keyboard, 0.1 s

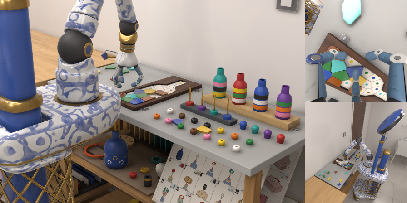R -115 668 1891, -8 100 2, 60 4 80, 52, tips 0 -34 135, 29 17 134, -29 17 134. Base. Camera 708, 0 36 93, 100 0 0

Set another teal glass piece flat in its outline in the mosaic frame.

> a19 f2 w1 k1 e11 l1
